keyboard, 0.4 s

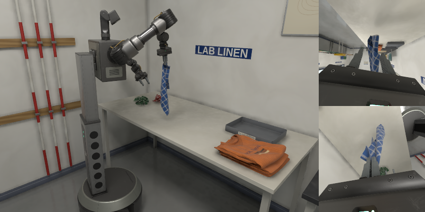R 52 244 1784, 12 98 13, -87 17 -47, 2. L -122 458 1986, 49 56 -67, 86 -18 48, 50. Base. Camera 736, 0 32 95, 100 -1 0

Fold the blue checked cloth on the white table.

R> x2
